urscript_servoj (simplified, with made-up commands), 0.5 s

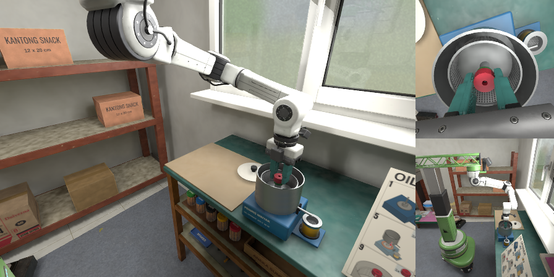R joints -14 75 109 104 -71 -76 94, 632 -260 168, 0 0 -100, -15 -99 0, 31. Torso joints 524. Base. Camera 91 -445 562, 66 61 -43, 67 -74 -2
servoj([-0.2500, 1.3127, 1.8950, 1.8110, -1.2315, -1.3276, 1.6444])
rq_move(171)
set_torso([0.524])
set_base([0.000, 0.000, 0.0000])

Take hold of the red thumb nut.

servoj([-0.2077, 1.4001, 1.9717, 1.8050, -1.2980, -1.2265, 2.4678])
rq_move(192)
set_torso([0.523])
set_base([0.000, 0.000, 0.0001])
